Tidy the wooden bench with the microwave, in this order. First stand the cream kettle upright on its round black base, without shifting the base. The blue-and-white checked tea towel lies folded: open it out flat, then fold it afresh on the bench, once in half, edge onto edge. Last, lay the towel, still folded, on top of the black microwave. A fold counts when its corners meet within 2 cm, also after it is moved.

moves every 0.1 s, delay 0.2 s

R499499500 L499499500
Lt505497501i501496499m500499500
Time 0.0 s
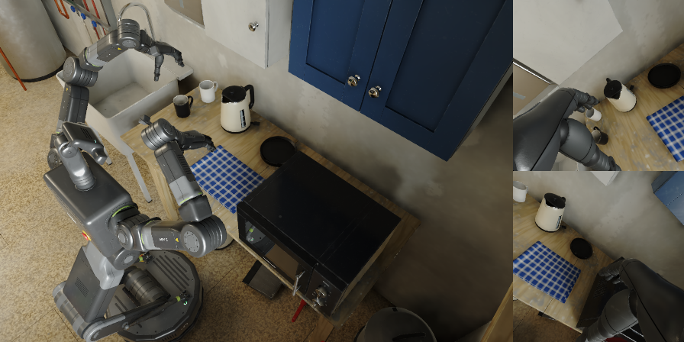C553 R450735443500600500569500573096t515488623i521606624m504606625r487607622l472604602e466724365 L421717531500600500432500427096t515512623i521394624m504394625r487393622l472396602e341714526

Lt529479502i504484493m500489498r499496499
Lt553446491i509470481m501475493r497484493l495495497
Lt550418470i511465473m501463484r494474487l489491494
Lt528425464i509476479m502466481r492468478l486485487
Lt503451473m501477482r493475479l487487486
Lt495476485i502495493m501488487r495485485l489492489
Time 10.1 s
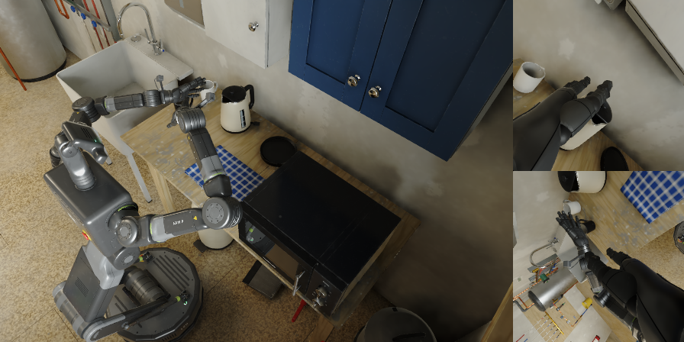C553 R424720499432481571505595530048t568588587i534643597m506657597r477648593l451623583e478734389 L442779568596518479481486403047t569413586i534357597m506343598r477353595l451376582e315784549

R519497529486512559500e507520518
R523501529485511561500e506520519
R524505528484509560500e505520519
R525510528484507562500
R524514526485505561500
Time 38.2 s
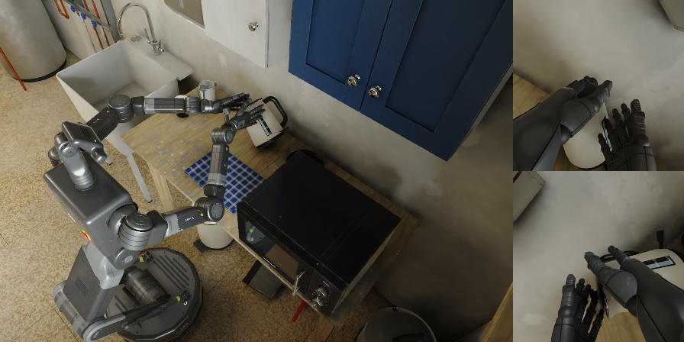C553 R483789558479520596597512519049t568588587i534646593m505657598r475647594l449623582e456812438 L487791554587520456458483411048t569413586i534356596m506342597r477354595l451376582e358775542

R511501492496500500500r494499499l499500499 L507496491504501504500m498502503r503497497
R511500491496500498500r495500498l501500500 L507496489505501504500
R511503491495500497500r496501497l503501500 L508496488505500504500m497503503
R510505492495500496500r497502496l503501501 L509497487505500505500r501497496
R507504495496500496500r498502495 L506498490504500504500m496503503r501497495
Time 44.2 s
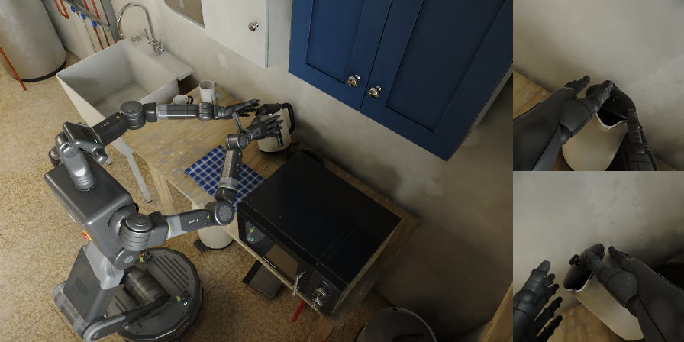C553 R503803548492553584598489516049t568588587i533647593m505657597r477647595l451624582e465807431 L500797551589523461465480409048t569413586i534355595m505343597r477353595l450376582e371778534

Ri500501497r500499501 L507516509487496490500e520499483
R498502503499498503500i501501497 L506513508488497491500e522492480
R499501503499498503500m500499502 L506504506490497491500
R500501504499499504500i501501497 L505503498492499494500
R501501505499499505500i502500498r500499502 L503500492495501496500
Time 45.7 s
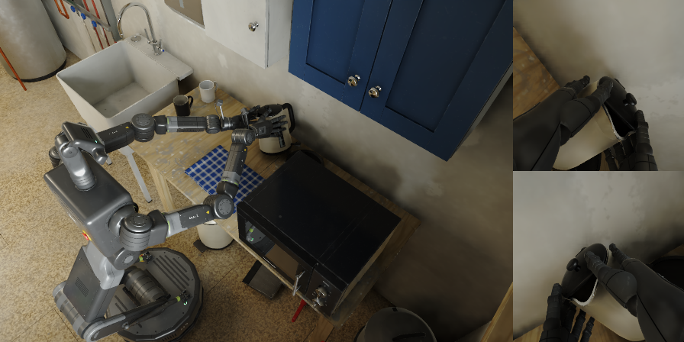C553 R508803550488555583599501514051t568588587i535649589m506657598r477649592l450624581e465801435 L508803549591488461460461417048t569413586i534355595m505343597r477353595l450376582e381785523

Ri500501497l501499502
Ri500501497r500496504
Ri500501497r500496505l502498503 L498498499
Ri500501497m500500501
Ri500501497
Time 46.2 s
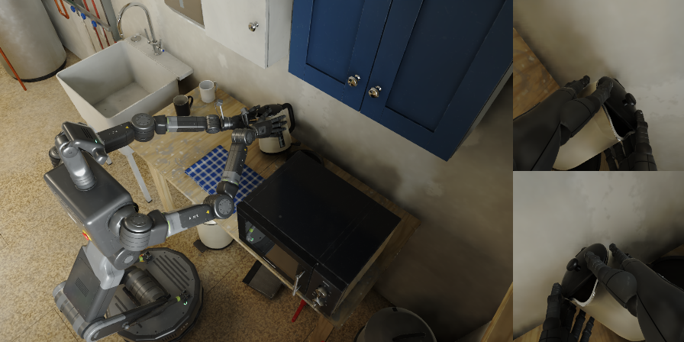C553 R508803550488555583599501514050t568588587i535649588m506655599r477649592l450624581e465801435 L508803549591488461460461417048t569413586i534355595m505343597r477353595l450376582e381785523

Ri500501497m500501500
Rr500496505l502498503
Ri500501496
R494503504 L498500499
R494504504l502498503 L498501498
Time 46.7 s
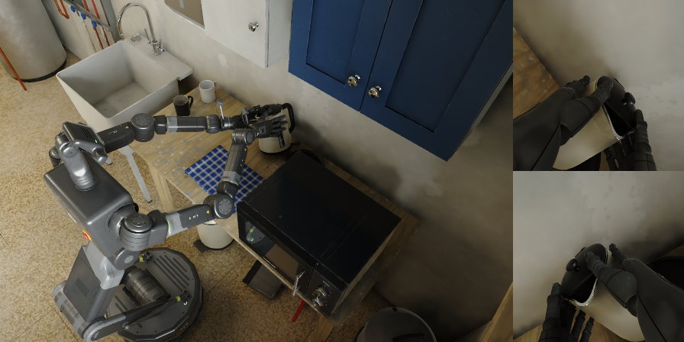C553 R508803550488555583599501514051t568587587i535649589m506657597r477648593l451624582e465801435 L508803549591488461460461417048t569413586i534355595m505343597r477353595l450376582e381785523

R495506503i500502496 L499502497500501499500
R495508502501496503500l501498504 L501503496
R494509502i500502496m499499500 L502502494500502499500
R493510504500495504500l501498503 L503501493500503499500
R490510507500495505500m498499501r498496505 L504499492499503499500t498499501r500498498
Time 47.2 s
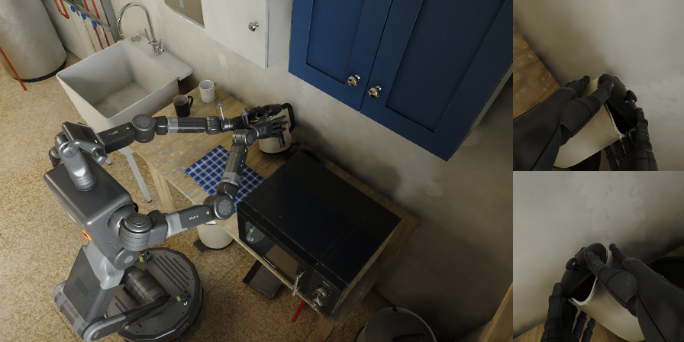C553 R509804549488555583599500515051t569587587i535649588m507658597r478648593l451624582e465802435 L508804548591487460459462417049t570414586i534355595m505343597r477353595l450376582e382785522

R488510509500494505500m498498502l500499501 L505497491499504498500
R486511511501493506500t499501500m498497502l500499501 L505496489499504498500t496498502i500498497
R485511512m498496503 L506495487499505498500t495497501r499502502l501501502
R484509512502494507500i500500499 L505493486500505498500t495497501r500503504l501502503
R483506512503494507500i500499500 L504491486501506498500t496499501m500500501r500504505l501503505e500499500
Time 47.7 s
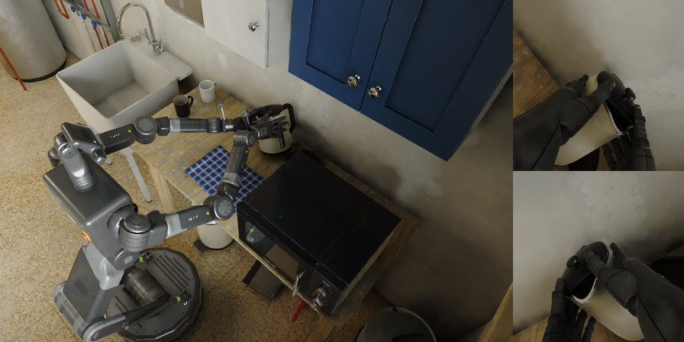C553 R509804549486555582599501517053t569587586i534651586m506659594r477649592l451624582e466802435 L509803546590487458456462418051t572414587i534353592m505343597r477349589l450374579e386783519

R482500511505494508500i501498502r499493509l501498502 L502486486503507498500t496499502r501505507l502504506
R480495510507495508500i502497503m499498503 L499481485504507499500t495499502i503501501l503504507
R477491510509496507500i502496504m500498504r500492511 L496478484506508500500t494498502m501502503r502506508
R475488509510497506500i503496504m501497505r501491512l502498503e496507500 L493478482508508500500t496499501i503502502r503507510l504505508
R472489509512497506500i504497504m502497505r502491512l503498503 L490480482510509499500t501500499i503504504m503504505r503508511
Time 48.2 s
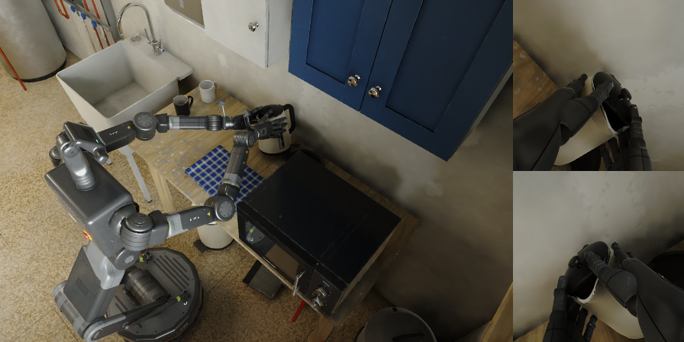C553 R508803549484551585599505515051t568588586i533651585m504657596r475650589l449625580e466803434 L509801547589492456456464418051t568412588i533351589m504340594r475349588l449374578e384781522

R471490508513497505500i504496503r503491511l503499501 L488484480510510498500t503501499i503505505m503504506r504509512l505506510
R470494509513498505500i505497503m502497505r504492510 L487489480510511499500t503501499i503505505m503505506r504509513l505507510
R470495511513498505500i505496503m502497504r505492510l503500499 L488491480510511499500i503505504r505510513l506507511
R469495514513498505500m503497504r505492510l503501498 L488492482510511499500i502504503r505510513
R468495515513497504500i505497502l503502497 L488493483510512499500i503503501m501502503r505510513l506507509
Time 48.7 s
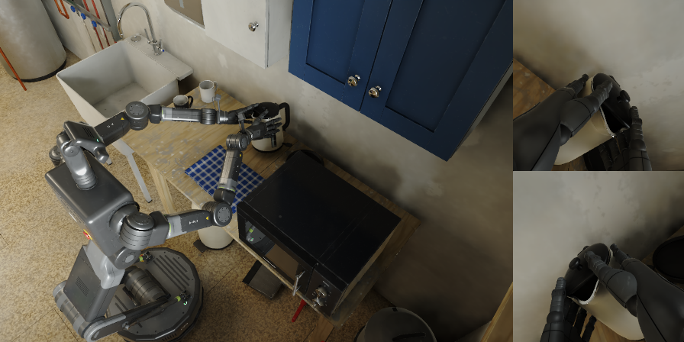C553 R501800550487535593599511510050t568588586i533650588m504657597r474648592l450623583e462810432 L502799547587506450454474415049t568412587i534353592m506343598r475350590l449375580e375775531

R465494517511497503500m502497504r505492510l502502496 L485493484509512499500i503502500r505510513
R463494518510497502500i504498500m502497504l502502496 L483493486507512498500i503502500r506511514
R459494522508497501500i503500499m502497504l502502496 L479494491504512497500l505505507
R456495525505497501500i502500498r505490512l502501497e477502520 L475493495502512496500i501500500r506512514l505506507
R454494527504497500500i501501497m502496505l501501497e481497521 L473493498501512496500i501500501m502505506r507512515l505505507
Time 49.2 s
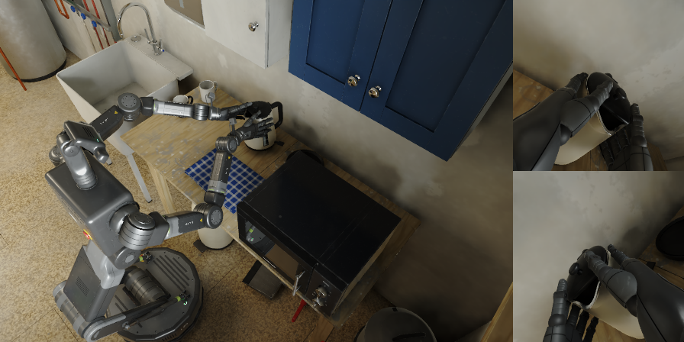C553 R491800554493520598599515504049t568588586i537647591m506658597r476649591l451626579e450820437 L491800550582519446448483416050t568412587i536353589m505341595r475350591l451378583e365768539

R454494528503497500500r504489513l501501497e487492519 L473493499500512496500i501501502m502505507
R454495528503497500500i500501497r504488514l500500498e492488518 L473493499500512496500i500502504r508513515
R454494527504497499500i500501496m501496505l500500498e495485518 L474492499500512495500i499504506m503505507r508513516l505503505
R454494526504497499500i500502496m501495505r505488515l500500498e496483518 L475493498500512495500i499506508m503506508r508513516l504502504
R456494526503497499500i500502496m502495505r505487515l500500497e496481519 L476494497500512496500i499505508r508513515l504501503
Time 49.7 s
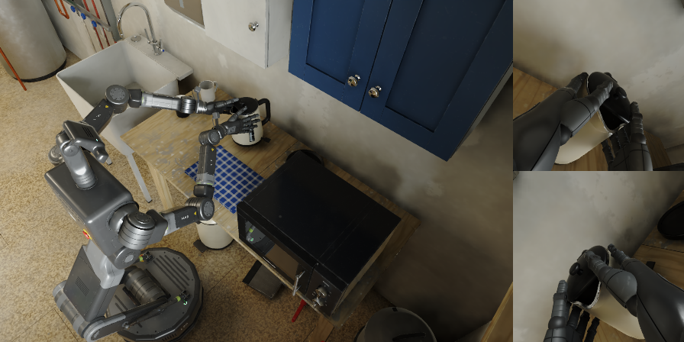C553 R477801563499520598599515498050t568588586i536648590m506658596r476650591l451627577e444819443 L476801558579520441444483419051t568412587i536352589m505341596r475351592l451379585e354764544

R461496523503496500500m502495505e496482517 L481497494500512496500i498505508m503506507r509513515l504501503
R467499520503495500500i500501496m503495505r506486516e497485514 L487499491m503506507l503501502
R474503516r507485518l501500501e499488510 L494503488499511496500r509513515l503501501
R478504513503494499500i501500499m502495506r507484519l500499503e501490507 L498506486l503501502
R482504510i502499499r508483520l500499504e501492505 L501506485r509513514l502501502
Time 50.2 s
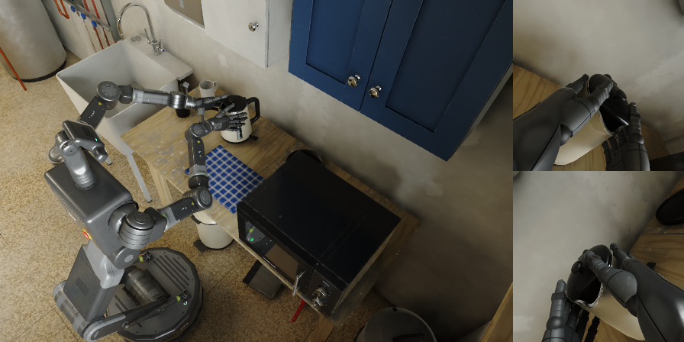C553 R463804570505520598598516492050t568588586i534650587m506656597r475651589l450627574e442813449 L462803566576520438440484422049t568412587i534353592m506344599r476352593l452378585e345762547

R483505508503494499500i501499501m501494507r507482521l500498504e500495504 L501508487m501503503l501500500
R486506505503495500500i499499501r506481521l500497505e502498500 L500510492499507497500i497504505m499502503r506513514
R489506501503496501500i498499501m498495507e504501497 L499510496499505498500r504513513l499499498
R493505498502496502500i498499501m497495507r503481520l500497504e502507494 L498508500i496502503m497501501r503512512l498498496
R496505494502497502500i498500499m496496505l500498503 L497507504498502499500i496500501m498499499r501510510l497497494
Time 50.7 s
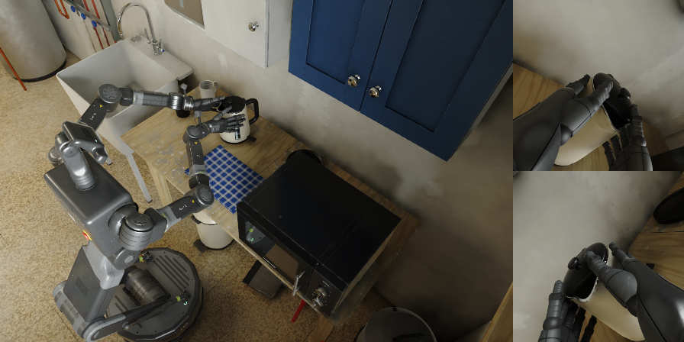C553 R462808570507519598599512491049t568588586i537649588m509655599r481649592l451626579e444811450 L460807567574519436437486423047t568412587i536355595m509346601r484354596l455380587e345765547

R499505490502498502500t499500500m496499502r501483517 L497506506498501500500i497500500m498497496r498508508l497497495
R501505489502500502500t498501500i499500500r499486514 L496505508499500500500i499499497m499497496r496505506l497497495
R501504491i500499501m499504496r497490509 L497504507499500500500i501497496r495501502
R501503494t497502500m500504496r496494505 L498502505499499500500i502497496r495498498
Rt496503500m501503496r495499500l500500499 L499499503r494492491
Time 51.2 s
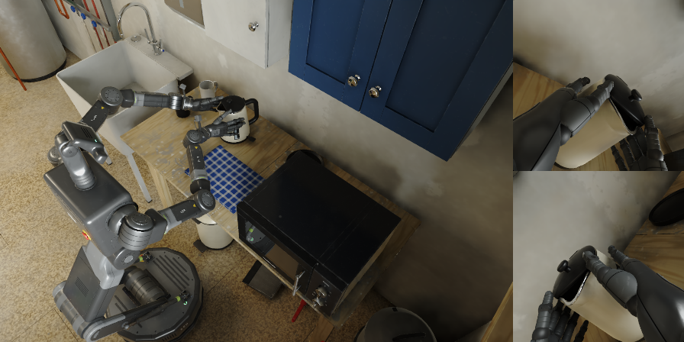C553 R462810565508519598599512490049t571586587i534646593m505653602r485638605l451623582e446814446 L458810571574518436437487423047t569413587i532357597m506344598r484362605l451379585e346769547

R500501498501500502500t495503500r494503497 Lr496494492
Rr493505495
Rt496502500r496509491 Li500499499r499495494
Rr499508490l500500501
Rr501507492
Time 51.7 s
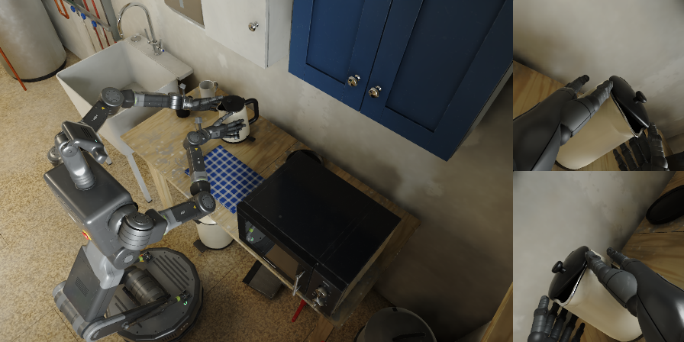C553 R462811564508518598599513490046t568589586i534644596m506656600r476641602l451623581e446816445 L458811573575518436438486423049t569413587i534354593m506343598r478357599l451378584e346769547

Rt499500501l500500501 L500498498
R501499499 L501498497
L502498497
Rt499500501
Rl500500499
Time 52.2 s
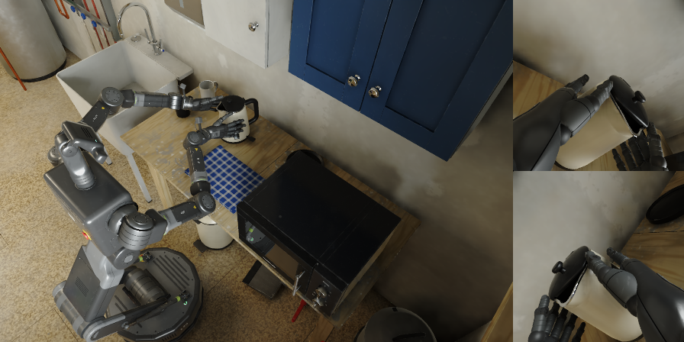C553 R463811564507518598599514490046t568589586i534644596m506656600r477648594l451624582e446816445 L458810573575518436438486423049t569413587i534353593m506343598r478353595l451378584e346769547

hold
Rt500499501
R500498499
R502497499499499502500 L501497498499499502500
R505495499497498504500 L502495498498497505500
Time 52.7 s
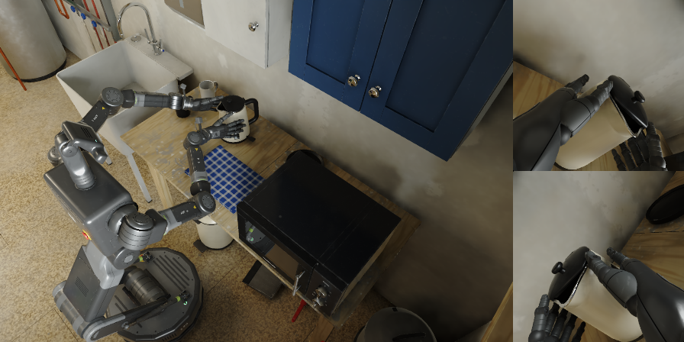C553 R463811564508518598599514490046t568588586i534644596m506656600r477648594l451624582e446816445 L458810572575518436438486423049t569412587i534353593m506343598r478353595l451378584e346769547

R509492500496496508500 L504490497497494508500
R511489501494494511500 L506488497495491511500
R513488501493492512500t501498502e516482501 L507487496494489512500
R513488501493490512500e517480500 L506488496494487512500
R513491499493488511500t501498502e518481497 L505489495494485511500
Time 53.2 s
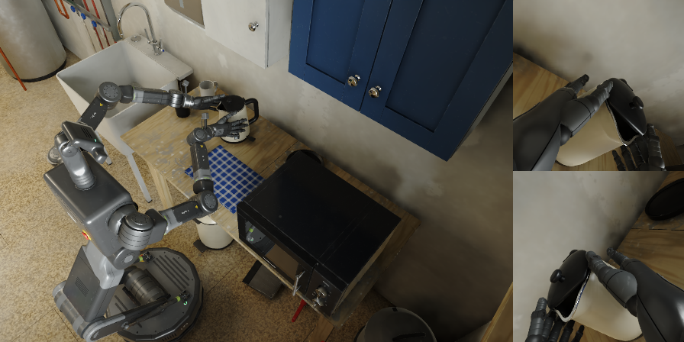C553 R466808564500524597597525494046t567589586i534644596m506656600r477648594l451624581e449813445 L460807572578523442448474419049t568412587i534353593m506343598r477353595l451378584e346762546

R510492499493485509500 L504491492495483509500
R510494498494483507500t500501499 L504494490496481507500
R510495498496482505500 L504497488496481505500e492506504
R510497498498481503500 L504498488497481503500
R509498499499480501500e506493497 L502500489499480502500e492535511
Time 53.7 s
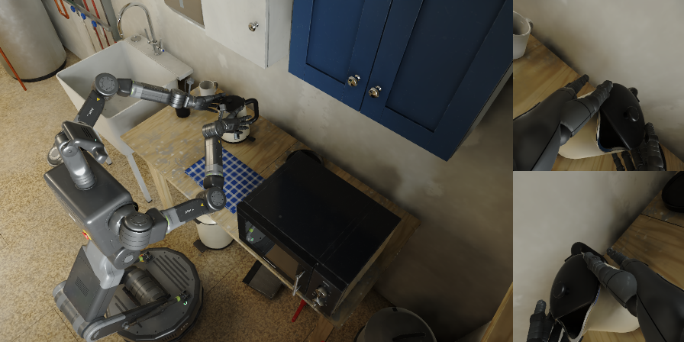C553 R471805565472533590591540513048t569587588i534644596m506656599r477648594l451624581e457804443 L463804570588532464478460411049t568412587i534353593m506343598r477353595l451378584e348746543

R507498500500480500500e508485500 L504498490500480501500e501535506
R505499500500480500500 L506498490500481500500e509540503
R505497500500482500500 L508498490500482499500e515542499
R501499501500483500500 L509499490501484499500e519540495
R495497503501487500500 L510498491500490499500e519527493
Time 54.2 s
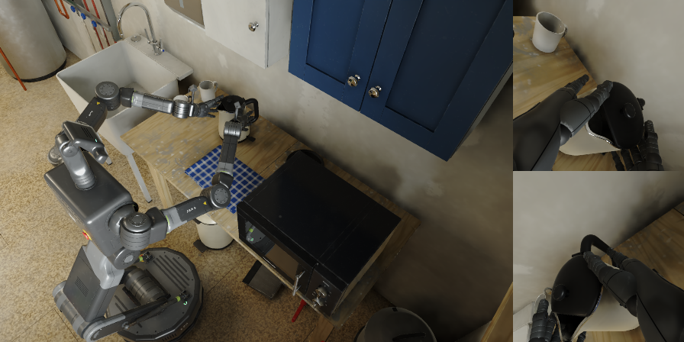C553 R474805564443534575580542542047t569587587i534644596m506656599r477648594l451624581e462797442 L466804566594534495510458410049t568412587i534353593m506343598r477353595l451378584e346762546

R489500502500490500500 L510500492500495499500e515517494
R486498502500494500500 L512498492500500499500e514510494
R485498502500495500500 L513498492500502499500e511508495
R485497502500497501500i501503495 L512496493500504499500r500499499e508506496
R482496503500497501500t499500500m500501498 L512496492500506499500r501501501e508509496
